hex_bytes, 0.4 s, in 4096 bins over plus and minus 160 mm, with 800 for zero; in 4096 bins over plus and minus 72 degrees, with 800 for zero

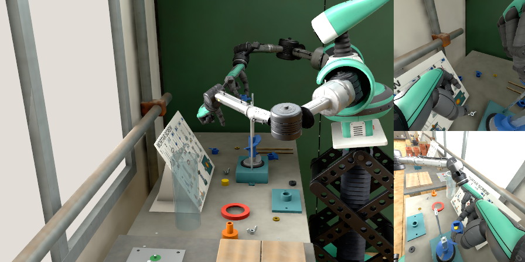R 163 450 1767, 29 87 -40, -80 0 -60, 14, tips 16 27 124, 15 67 125, 7 45 65, -10 42 58, -21 41 52. L 55 544 1725, 38 84 38, 69 2 -72, 26, tips 15 -18 125, 15 -75 126, 6 -43 74, -10 -40 66, -21 -39 60. Base. Camera 795, -2 32 95, 100 5 0

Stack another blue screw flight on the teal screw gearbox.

85A7599DC882807710FFE800800800800800800800800800800800800800800800800800800800800800BA5800800800800800800800800800800800800800800800800800800
